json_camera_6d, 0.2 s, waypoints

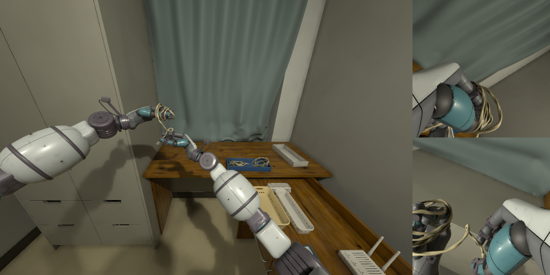R -205 3 670, -96 -18 -20, -10 -43 90, 24, tips 22 35 153, 30 80 154, 6 79 155. L -171 -107 617, 100 3 -9, -9 39 -91, 0, tips 21 -54 152, 30 -65 156, 6 -56 152. Base. Head 0 23. Camera 770, 0 -92 -39
{"right": {"position": [-0.205, 0.003, 0.670], "rotation": [0.247, -0.885, -0.395, -0.101, -0.429, 0.898], "gripper": 0.024, "thumb": [0.022, 0.035, 0.153], "index": [0.030, 0.080, 0.154], "middle": [0.006, 0.079, 0.155]}, "left": {"position": [-0.171, -0.107, 0.617], "rotation": [-0.009, -0.919, -0.394, -0.090, 0.394, -0.915], "gripper": 0.000, "thumb": [0.021, -0.054, 0.152], "index": [0.030, -0.065, 0.156], "middle": [0.006, -0.056, 0.152]}, "base": [0.000, 0.000, 0.000], "head": [0.002, 0.400]}

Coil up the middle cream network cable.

{"right": {"position": [-0.205, 0.003, 0.670], "rotation": [0.247, -0.885, -0.395, -0.101, -0.429, 0.898], "gripper": 0.018, "thumb": [0.021, 0.039, 0.153], "index": [0.030, 0.076, 0.154], "middle": [0.006, 0.074, 0.155]}, "left": {"position": [-0.171, -0.107, 0.617], "rotation": [-0.009, -0.919, -0.395, -0.090, 0.394, -0.915], "gripper": 0.000, "thumb": [0.025, -0.080, 0.140], "index": [0.028, -0.041, 0.145], "middle": [0.007, -0.053, 0.150]}, "base": [0.000, 0.000, 0.000], "head": [0.003, 0.398]}
